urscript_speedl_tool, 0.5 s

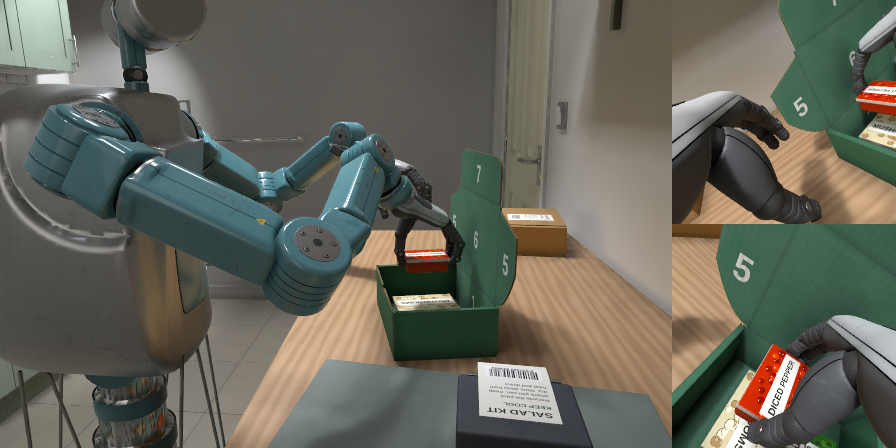R 152 267 900, -1 98 21, 100 0 2, 70, tips 15 6 124, 21 90 125, 4 91 125. L 138 210 1092, 12 93 -34, -91 24 34, 70, tips 15 -5 125, 21 -89 125, 4 -89 125. Base. Camera 1230, -1 21 98, 100 4 0

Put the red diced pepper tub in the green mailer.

speedl(in_tool([-0.023, 0.000, 0.110, -0.01, 0.00, 0.07]), a=5) # right
rq_move(109) # right
set_thumb([0.000, 0.000, 0.000]) # right
set_index([0.000, 0.000, 0.000]) # right
set_middle([0.000, 0.000, 0.000]) # right
speedl(in_tool([0.000, 0.000, 0.000, 0.00, 0.00, 0.00]), a=5) # left
rq_move(70) # left
set_thumb([0.000, 0.000, 0.000]) # left
set_index([0.000, 0.000, 0.000]) # left
set_middle([0.000, 0.000, 0.000]) # left
set_base([0.000, 0.000, 0.000])
